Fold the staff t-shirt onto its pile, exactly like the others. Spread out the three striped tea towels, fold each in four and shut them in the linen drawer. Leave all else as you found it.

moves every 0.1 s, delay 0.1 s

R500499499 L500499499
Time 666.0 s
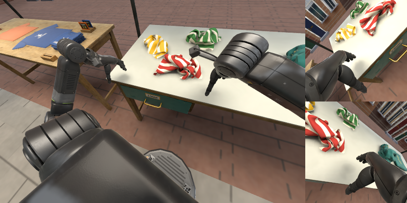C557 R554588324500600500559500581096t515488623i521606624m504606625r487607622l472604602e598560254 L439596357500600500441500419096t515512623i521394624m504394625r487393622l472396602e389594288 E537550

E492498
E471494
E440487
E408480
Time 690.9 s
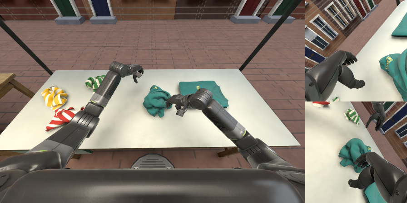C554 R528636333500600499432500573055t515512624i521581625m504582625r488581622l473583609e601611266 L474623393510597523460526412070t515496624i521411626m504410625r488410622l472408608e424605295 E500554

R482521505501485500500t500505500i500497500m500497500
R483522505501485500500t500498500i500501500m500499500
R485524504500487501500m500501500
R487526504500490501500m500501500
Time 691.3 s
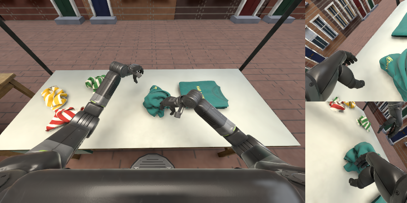C554 R521645335500600500417500556050t515515625i521580625m504579625r488581622l473583609e597612270 L474623393510597523460526412070t515496624i521411626m504410625r488410622l472408608e424605295 E500554

R489530504500494500500
R491531504501497500500
R493528502
R496521501500499500500
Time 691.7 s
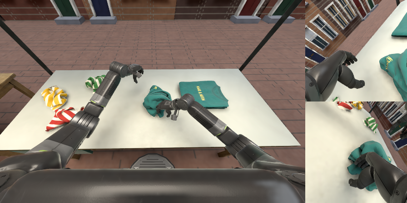C554 R516659337500600500413500550052t515514625i521580625m504580625r488581622l473583609e591615271 L474623393510597523460526412070t515496624i521411626m504410625r488410622l472408608e424605295 E500554

R498512500500499500500
hold
hold
hold
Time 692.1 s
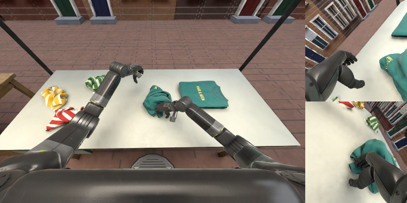C554 R516662338500600500413500549052t515513625i521580625m504580625r488580621l473583609e590616271 L474623393510597523460526412070t515496624i521411626m504410625r488410622l472408608e424605295 E500554

hold
Rr499502501
hold
Rt500502500i500498500m500498500r500499500l500498500
Rt500505500i500495500m500495500r500495500l500495500
Ri500495500m500495500r500495500
Rt500505500i500495500m500495500r500495500l500495500
Rt500504500i500495500m500495500r500495500l500495500
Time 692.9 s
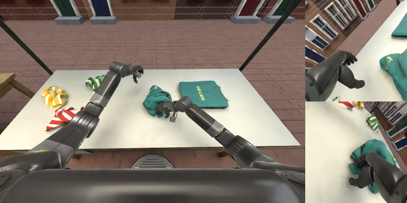C554 R516662338500600500413499549042t515518625i521575625m504575625r488575621l473578609e591616271 L474623393510597523460526412070t515496624i521411626m504410625r488410622l472408608e424605295 E500554

Rt500504500i500495500m500495500r500495500l500495500
Rt500504500i500495500m500495500r500495500l500495500
Rt500504500i500495500m500495500r500495500l500495500
Rt500505500i500495500m500495500r500495500l500495500
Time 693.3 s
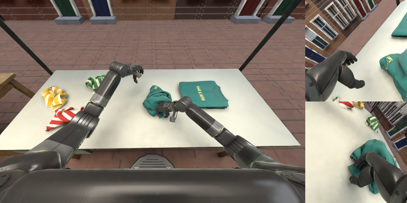C554 R516662338500600500413500549033t515522625i521570625m504571625r488569621l473572609e591616271 L474623393510597523460526412070t515496624i521411626m504410625r488410622l472408608e424605295 E500554

Rt500505500i500495500m500495500r500495500l500495500
Rt499505500i500495500m500495500r500495500l500495500
Rt499505500i500495500m500495500r500495500l500495500
Rt500505500i500494500m500495500r500495500l500495500
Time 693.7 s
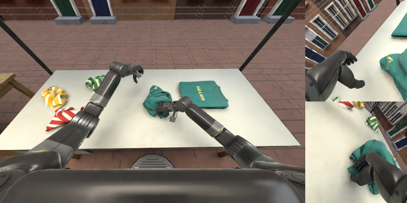C554 R516662338500600500413500549021t515528625i521564626m504565625r488563621l473566609e590616271 L474623393510597523460526412070t515496624i521411626m504410625r488410622l472408608e424605295 E500554

Rt500505500i500494500m500495500r500495500l500495500
Rt500506500i500494500m500495500r500495500l500495500
Rt500506500i500494500m500495500r500495500l500495500
Rt500506500i500493500m500495500r500495500l500495500
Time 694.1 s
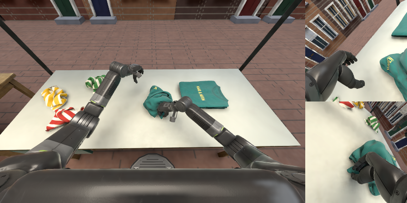C554 R516662338500600500413500549009t515534625i521557626m504559626r488557622l473560609e590616271 L474623393510597523460526412070t515496624i521411626m504410625r488410622l472408608e424605295 E500554

Rt500506499i500493499m500494499r500495500l500495500
Rt500507499i500492498m500494499r500495500l500495500
Rt500508499m500494499r500495500l500495500 L500499499
Rt500504499m500494500r500495500l500494500
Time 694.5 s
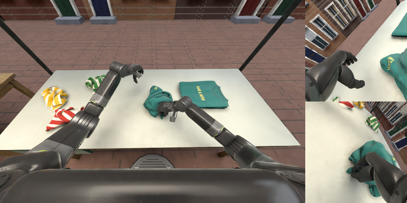C554 R516662338500600500413500549002t515536626i521552626m504554626r487551622l472553610e590616271 L474623393510597523460526412070t515496624i521411626m504410625r488410622l472408608e424605295 E500554

Ri500497499m500494499
Rt500506498
Rt501518494i499492497m501497497
Rt503530489i498487494m501494496
Rt504538483i497482492m501491495
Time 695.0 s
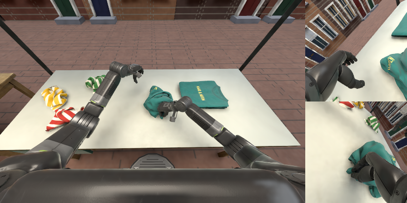C554 R516662338500600500413500549000t515535626i522549625m504552626r487547622l473549609e590616271 L474623393510597523460526412070t515496624i521411626m504410625r488410622l472408608e424605295 E500554

hold
hold
Rt504537483i497481491
hold
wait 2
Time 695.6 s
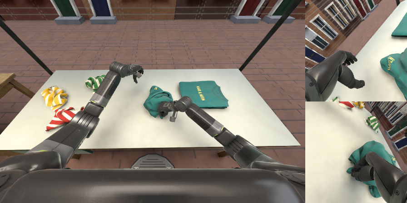C554 R516662338500600500413500549000t515538626i521551626m504553626r487547622l473549609e590616271 L474623393510597523460526412070t515496624i521411626m504410625r488410622l472408608e424605295 E500554

R500495499 L497498497
R500488499 L493496495500501500500
R500480499 L488494492500502500500
R499475499 L485493491
R498472500 L484493489500502500500
